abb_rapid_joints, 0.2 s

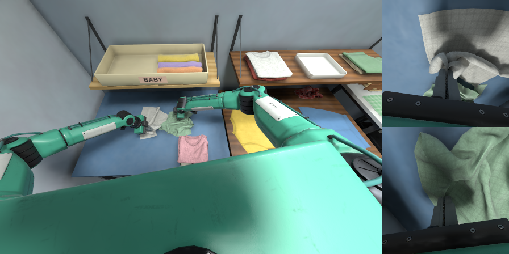R joints 64 14 -105 65 52 -42 -9, 683 -22 38, 38 17 -91, -92 18 -35, 2. L joints 58 42 -95 86 77 -41 -54, 581 180 56, 13 -38 -92, 98 -11 19, 2. Torso joints 793. Base. Camera 122 -11 807, 49 -9 -87, -18 -98 0
T_ROB_R: MoveAbsJ [63.6,13.6,-104.8,65.1,52.3,-42.5,-9.0], vmax, fine, tool0;
T_ROB_R: g_MoveTo 1.7;
T_ROB_L: MoveAbsJ [57.7,41.7,-95.0,86.3,76.5,-41.3,-53.9], vmax, fine, tool0;
T_ROB_L: g_MoveTo 2.2;
Set_torso [792.8];
Set_base [0.0,0.0,0.0];

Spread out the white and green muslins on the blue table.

T_ROB_R: MoveAbsJ [63.6,13.5,-105.2,64.3,51.5,-43.2,-8.5], vmax, fine, tool0;
T_ROB_R: g_MoveTo 0.0;
T_ROB_L: MoveAbsJ [58.7,39.5,-96.0,84.4,77.1,-41.9,-53.6], vmax, fine, tool0;
T_ROB_L: g_MoveTo 1.0;
